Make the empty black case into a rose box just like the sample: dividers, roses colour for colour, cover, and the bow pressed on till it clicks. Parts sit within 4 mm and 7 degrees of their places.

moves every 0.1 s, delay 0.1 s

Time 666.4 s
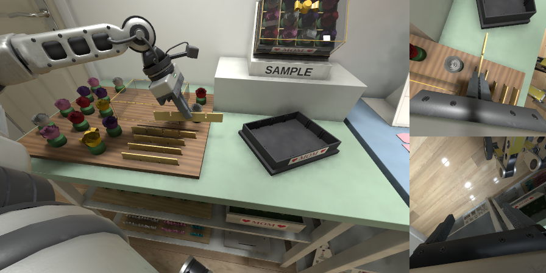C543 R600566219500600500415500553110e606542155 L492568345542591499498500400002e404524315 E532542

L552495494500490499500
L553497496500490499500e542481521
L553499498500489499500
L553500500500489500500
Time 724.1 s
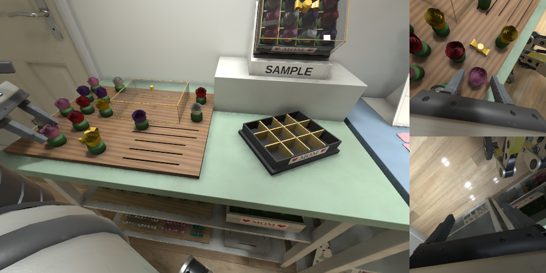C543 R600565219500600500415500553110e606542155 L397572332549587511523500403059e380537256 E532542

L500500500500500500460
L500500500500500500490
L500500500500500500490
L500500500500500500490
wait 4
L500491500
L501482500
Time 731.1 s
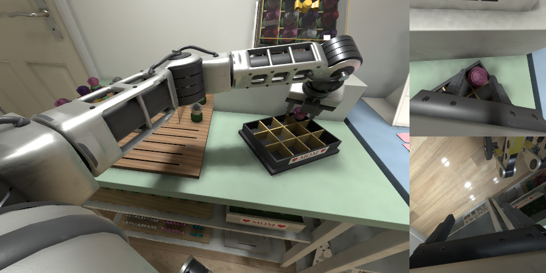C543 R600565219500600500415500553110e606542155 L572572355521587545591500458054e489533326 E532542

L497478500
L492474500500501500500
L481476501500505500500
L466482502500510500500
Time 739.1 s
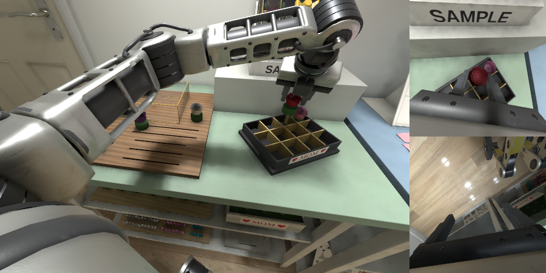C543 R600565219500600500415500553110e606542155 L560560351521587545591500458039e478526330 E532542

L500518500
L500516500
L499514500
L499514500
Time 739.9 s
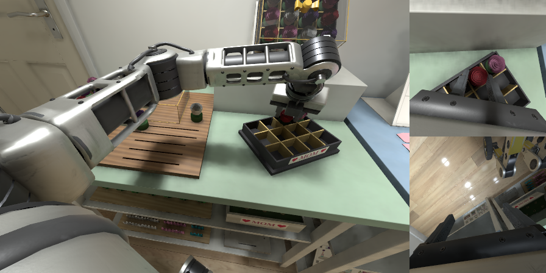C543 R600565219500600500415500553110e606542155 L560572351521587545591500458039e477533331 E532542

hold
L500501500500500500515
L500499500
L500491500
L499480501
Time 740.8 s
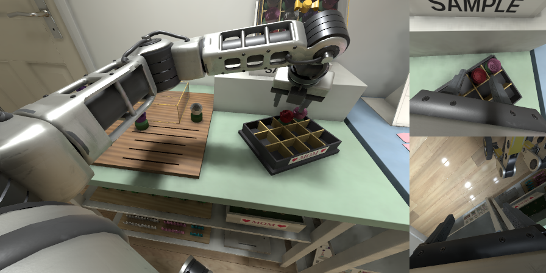C543 R600565219500600500415500553110e606542155 L558562351521587545591500458054e476528331 E532542

L451486498500502500500
L449492497
L447497497499502500500
L447500497499502501503
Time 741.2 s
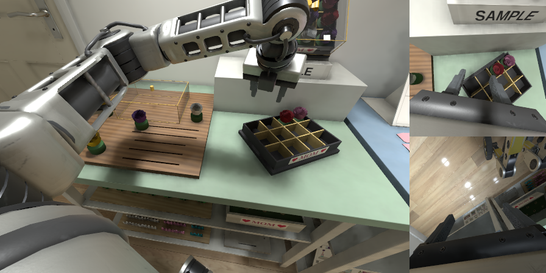C543 R600565219500600500415500553110e606542155 L538555350523586545590500456054e457526334 E532542

L447501497
L447503497500501500500
L446504497499502500500
L446505497499502501500
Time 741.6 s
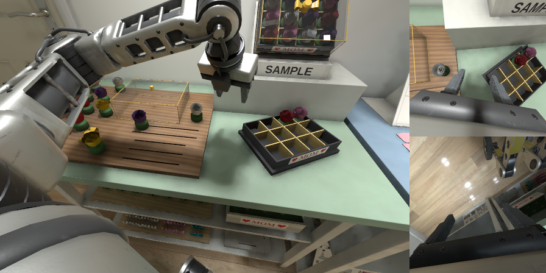C543 R600566219500600500415500553110e606542155 L515555348524586545589500454057e433528331 E532542

L448505497500502501500
L448505497
L447505497499501500500
L448505497499502500500
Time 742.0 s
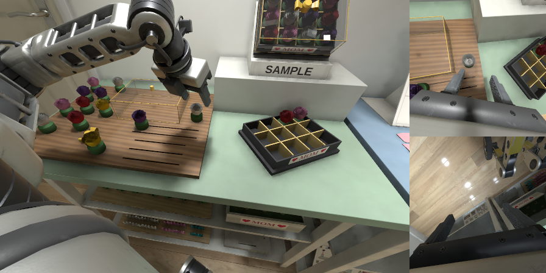C543 R600565219500600500415500553110e606542155 L491557347524586544587500451057e409530319 E532542

L448505497500502500500
L447505497500502500500
L447505497e468499442
L448506497500501501503
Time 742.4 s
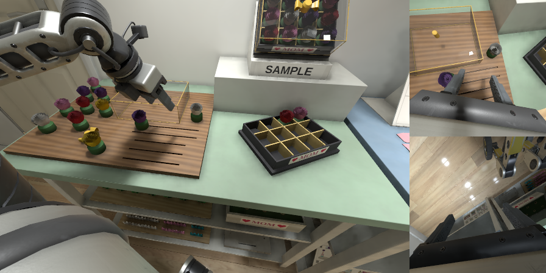C543 R600565219500600500415500553110e606542155 L468559345526586543586500448057e389528295 E532542

L448505497500502500500
L449505497
L455504498e494503460
L463504498500501501500e497506471
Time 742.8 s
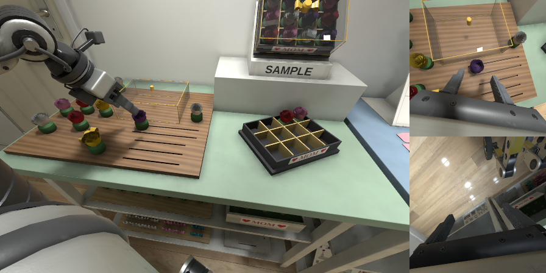C543 R600565219500600500415500553110e606542155 L445561344527586542585499447060e381529271 E532542

L474503499
L483502499
L492501499
hold
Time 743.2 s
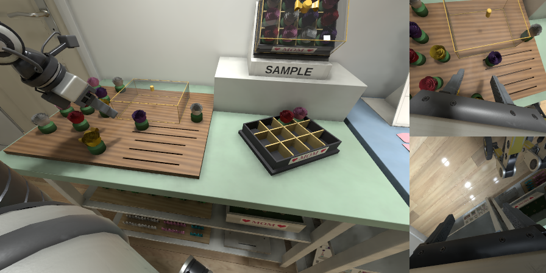C543 R600566219500600500415500553110e606542155 L433562343527586542584500446060e380531261 E532542

hold
hold
hold
L505500503500498500500
L512500505500497500500
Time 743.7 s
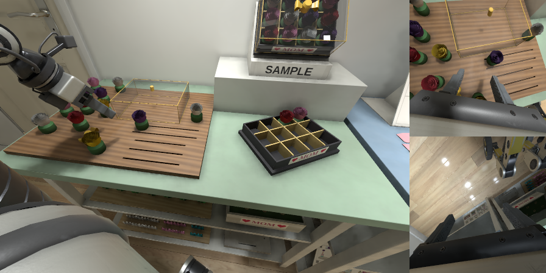C543 R600566219500600500415500553110e606542155 L433562343527587542584500446060e380531260 E532542

L516500506500493500500
L518500507500489500500
L520500508500487500500
L521500509500487500500
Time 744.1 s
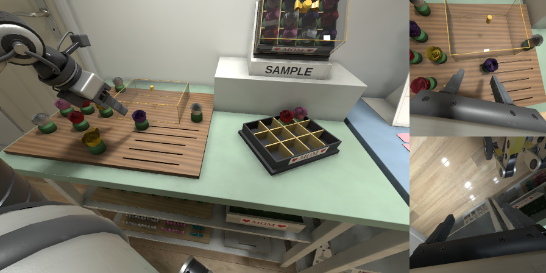C543 R600566219500600500415500553110e606542155 L440562346521587545590500457060e380529268 E532542

L521500509500490500500
L520501508500494500500
L516500506500497500500
L511500504
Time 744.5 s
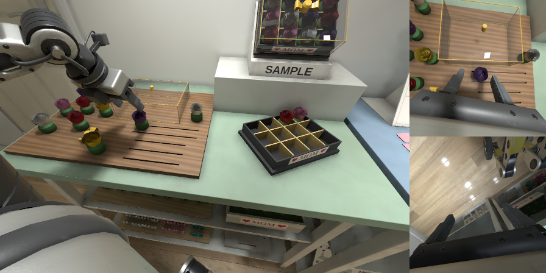C543 R600566219500600500415500553110e606542155 L449563350515587547595500469060e383528281 E532542

L505500502
hold
hold
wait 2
L501507500
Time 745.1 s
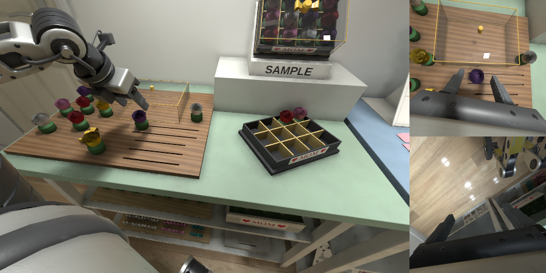C543 R600566219500600500415500553110e606542155 L451563351515587548595500470060e384528284 E532542

L501515500500501500500
L500518500
L500517499500501500500
L500514500
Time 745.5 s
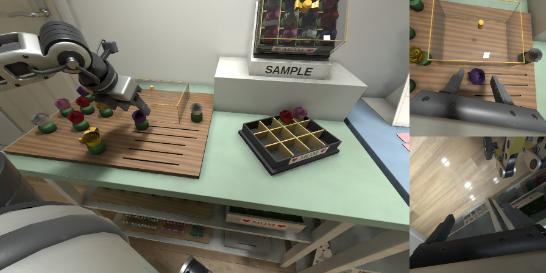C543 R600566219500600500415500553110e606542155 L451568351515587547595500469060e384527284 E532542

L500511500
L500506500
hold
hold
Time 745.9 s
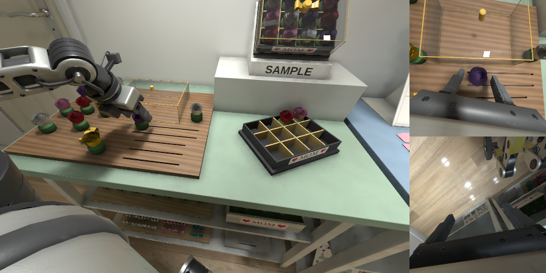C543 R600566219500600500415500553110e606542155 L451573351515587547595500469060e383527283 E532542

L500500500500500500460
L500500500500500500460
L500500500500500500460
L500500500500500500490
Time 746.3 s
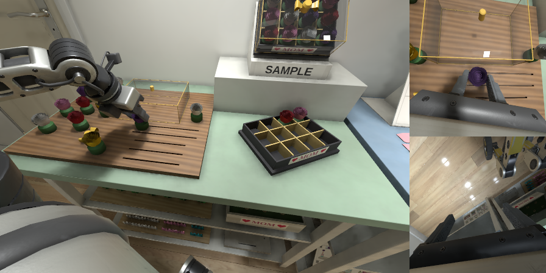C543 R600566219500600500415500553110e606542155 L451573351515587547595500469040e383527283 E532542

L500500500500500500490
L500500500500500500490
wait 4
L500492500
L501483500e500504502
L504479499e502504506
L508478497e503504510
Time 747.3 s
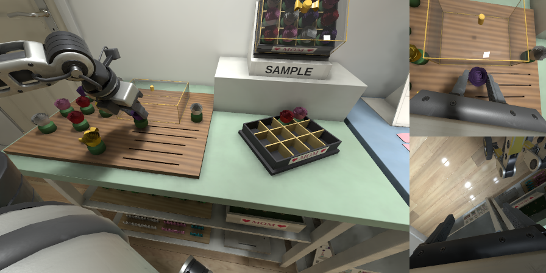C543 R600565219500600500415500553110e606542155 L451569350516587547595500469039e384527283 E532542

L521482492
L534487488500501500500
L543492488500502500500
L548495490500502500500
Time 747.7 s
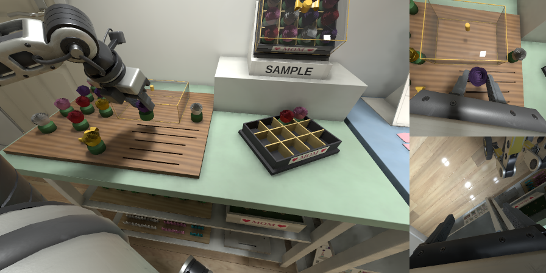C543 R600565219500600500415500553110e606542155 L460561347516587547595500468039e387528292 E532542

L550497493500502500500
L550497496500502499500
L550497498500502499500e546501543
Re499498498 L550497499500502500500e549498538
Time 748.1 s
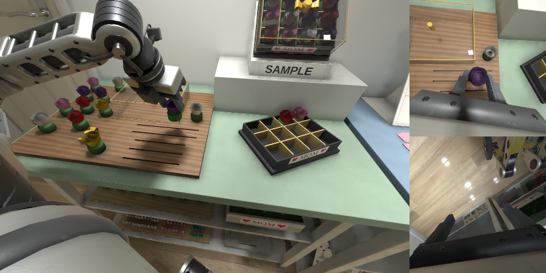C543 R600565219500600500415500553110e606542155 L482559344517587547594500465039e403530314 E532542

L551497500500503500500e550499532
L550496501e550498526
L550496502501502499500
L551496502501502499500
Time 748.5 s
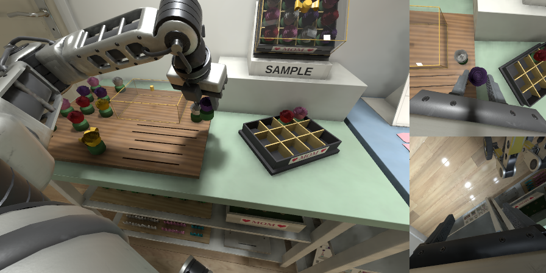C543 R600565219500600500415500553110e606541154 L504558344519587546593500462039e425530328 E532542

L550496502500502500500
L550497503500502500500
L550497503501503499500
L548496503
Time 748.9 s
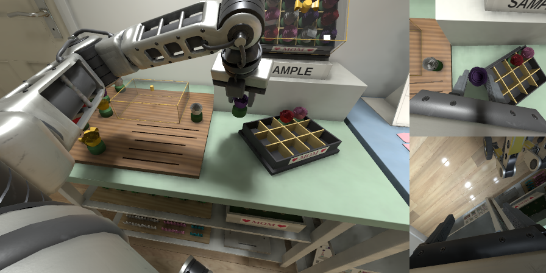C543 R600565219500600500415500553110e606541155 L526556345520587545592500460039e447528334 E532542

L541497502
L534498502500501500500
L524498502
L515498501
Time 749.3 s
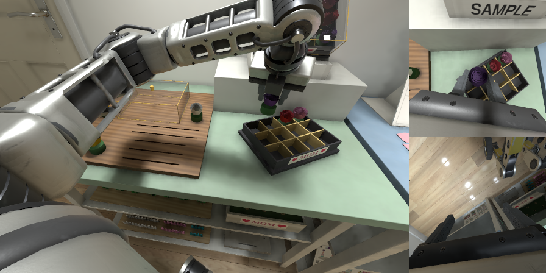C543 R600565219500600500415500553110e606541154 L545555346521587545591500458039e465527334 E532542

L507499501
hold
hold
hold
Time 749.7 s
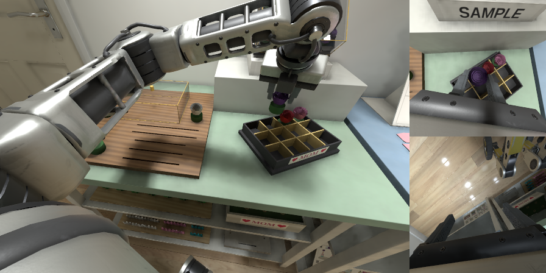C543 R600565219500600500415500553110e606541154 L549554347521587545591500458039e469526333 E532542

hold
L500509500
L500517500
L500522501
L500522500
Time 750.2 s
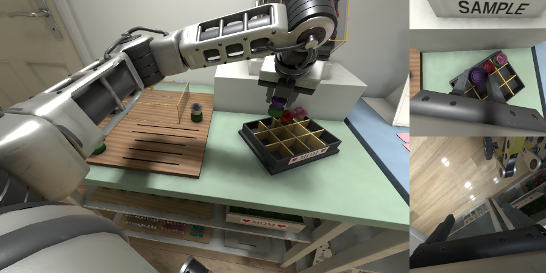C543 R600565219500600500415500553110e606541154 L549558347521587545591500458039e468528333 E532542

L500519500
L500515500
L500514500
L500514500
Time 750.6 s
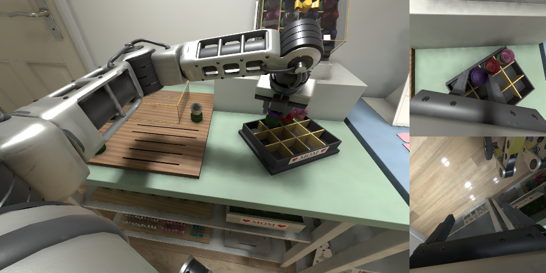C543 R600565219500600500415500553110e606541154 L549567347521587545591500458039e467533333 E532542

L500512499
L500510500
L500506500
hold
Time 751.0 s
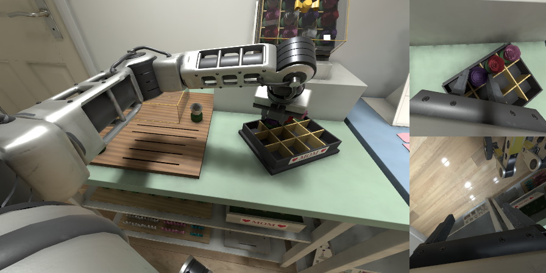C543 R600565219500600500415500553110e606541154 L549572347521587545590500457039e467535333 E532542

hold
hold
L500500500500500500515
hold
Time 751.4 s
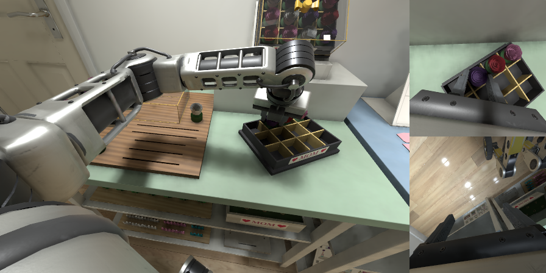C543 R600565219500600500415500553110e606541154 L549572347521587545591500458042e467536333 E532542

hold
hold
L500495500
L500486500
L497478500500501500500
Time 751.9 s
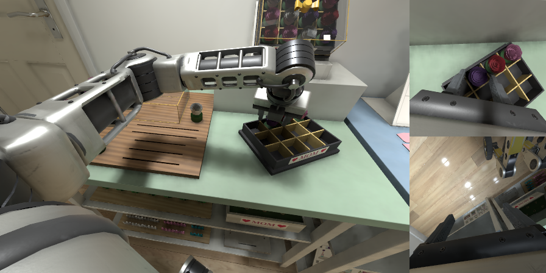C543 R600565219500600500415500553110e606541154 L549572347521587545591500458054e467535333 E532542

L492473498500503500500
L485476496500508500500
L479482495500513500500
L475489497500516500500
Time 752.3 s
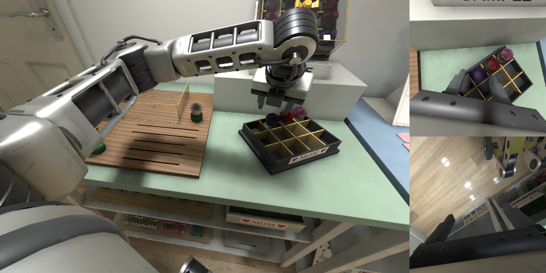C543 R600565219500600500415500553110e606541155 L545561346524586544588500452054e463531334 E532542

L472494501500517500500
L471498504500518500503
L471501507499518500500e456502495
L471502508499518500500
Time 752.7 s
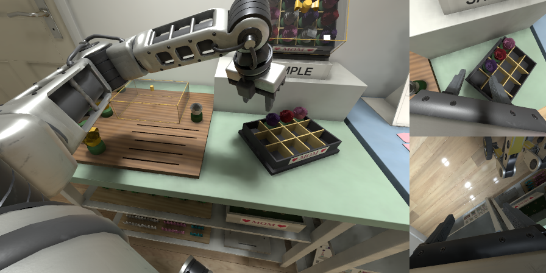C543 R600565219500600500415500553110e606541154 L533558346535586537573500431054e445531334 E532542

L471502509500518500500
L471502510500518500500
L472503511500518500500
L472503511500518500500
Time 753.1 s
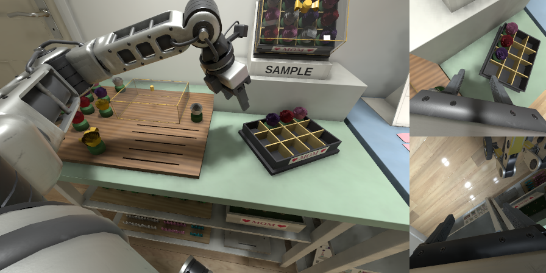C543 R600566219500600500415500553110e606541154 L520559350543586525551500414057e428533330 E532542

L472504511500518501500
L472503512500518500500
L472504512500517500500
L472504512500515500503
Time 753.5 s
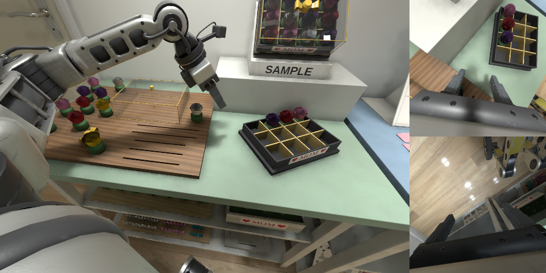C543 R600566219500600500415500553110e606541154 L508560355549586513526500403057e416534324 E532542

L471504512500511501500
L474504511500506501500
L481503509
L489501505
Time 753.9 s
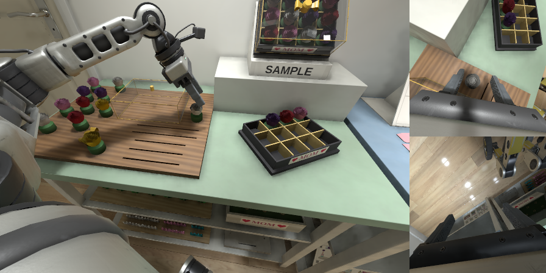C543 R600565219500600500415500553110e606541154 L496562360550587504509500400060e410534320 E532542

L496500502501500500500
hold
L500501500500500500500
hold
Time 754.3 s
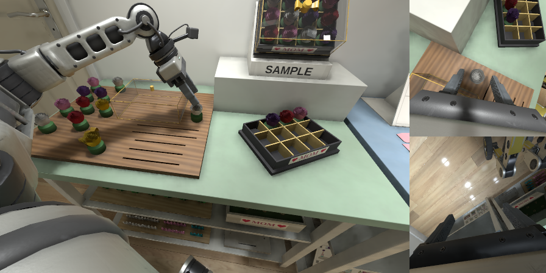C543 R600565219500600500415500553110e606541154 L493562361550586505509500400060e408534319 E532542

hold
hold
L501507499
L501515498500501500500
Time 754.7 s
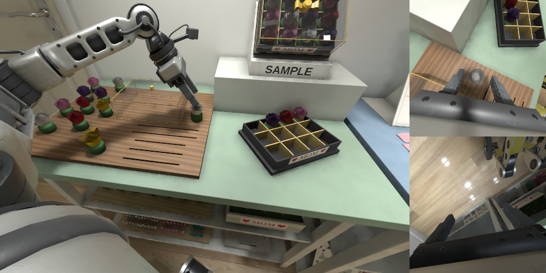C543 R600565219500600500415500553110e606541154 L493563361550586505509500400060e408534319 E532542

L500518498
L500517499500501500500
L500514500
L500511500
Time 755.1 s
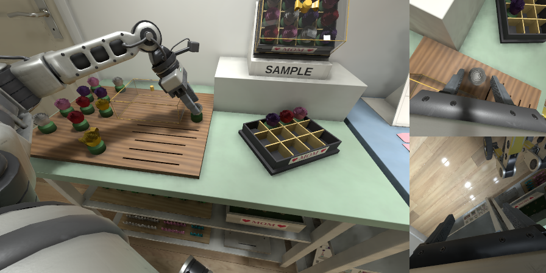C543 R600565219500600500415500553110e606541154 L493570360550587504507500400060e407536318 E532542

hold
L500501500
L500500500
L500500500500500500460
L500500500500500500460
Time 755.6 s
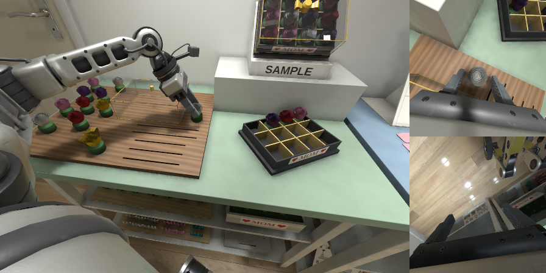C543 R600565219500600500415500553110e606541154 L493572360550587504507500400060e407536318 E532542

L500500500500500500460
L500500500500500500490
L500500500500500500490
L500500500500500500490
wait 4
L500491500
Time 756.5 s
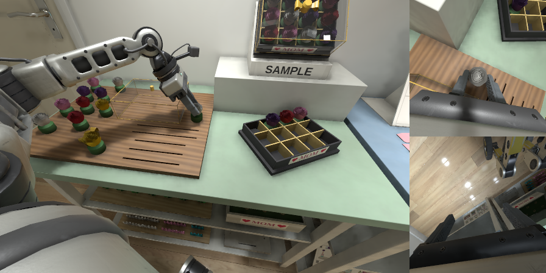C543 R600565219500600500415500553110e606541154 L493572360550587504507500400039e407536318 E532542

L501482500
L505478498500499500500
L510479496500496500500
L514484494500491500500
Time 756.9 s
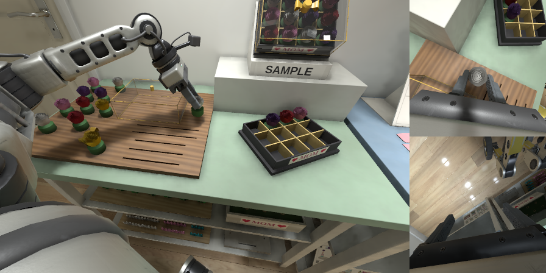C543 R600565219500600500415500553110e606541154 L494565360550587504509500400039e408535319 E532542

L518489493500486500500e507493506
L520492492500483500500e510494507
L521493491500482500500
L522495491500482500500
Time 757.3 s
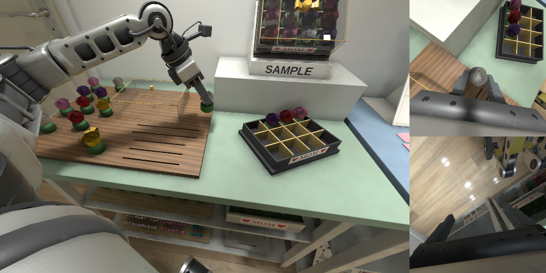C543 R600565219500600500415500553110e606541155 L502560357547587515530500405039e412533321 E532542

L522496492500481500500
L521497492500481500500
L521496491500482499500
L521496491500482500500
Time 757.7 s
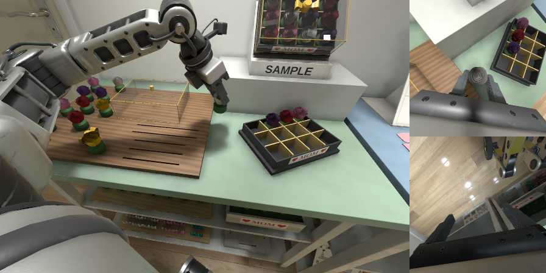C543 R600565219500600500415500553110e606541154 L512558353541587528556500417039e420532326 E532542

L521497491500482500500
L522497491500482500500
L522497491500481500500
L521496491500481500500
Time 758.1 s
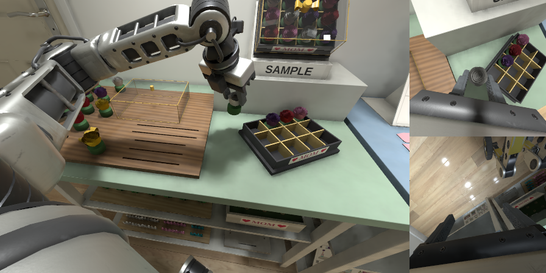C543 R600565219500600500415500553110e606541154 L522557349532587538576500435039e433531331 E532542

L521496491500483500500
L523497490500486500500
L525497489500490500500
L521497491
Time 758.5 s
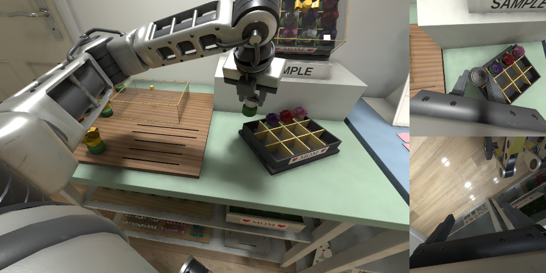C543 R600565219500600500415500553110e606541154 L532555345522587545589500455039e450528334 E532542

L514498494500499500500
L507499497
hold
hold
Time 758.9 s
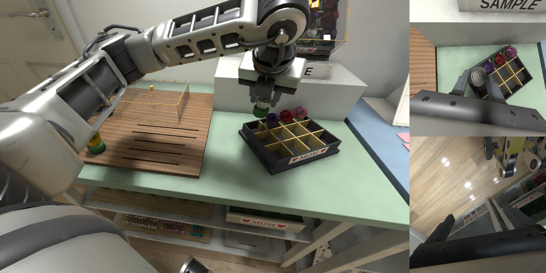C543 R600565219500600500415500553110e606541154 L537554343521587545591500458039e458527334 E532542

L500500500
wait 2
L500509499
L500518499
L500522500
L500521500
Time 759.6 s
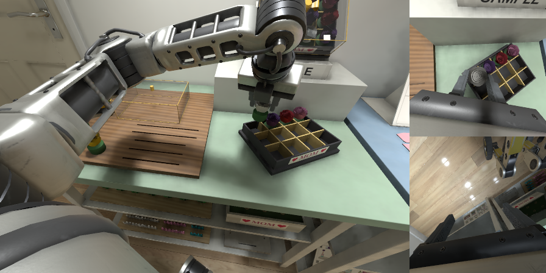C543 R600565219500600500415500553110e606541154 L537558342521587545590500457039e458529334 E532542

L499518500
L499515500
L500514500
L500514500
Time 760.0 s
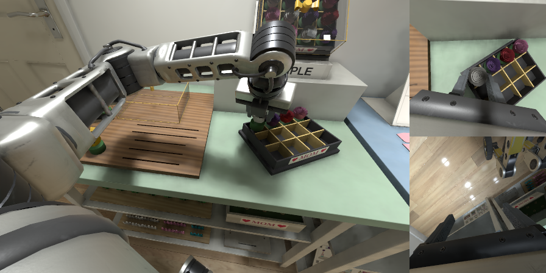C543 R600565219500600500415500553110e606541154 L537566342521587545591500457039e457533335 E532542

L500513500
L500510500
L500506500
hold
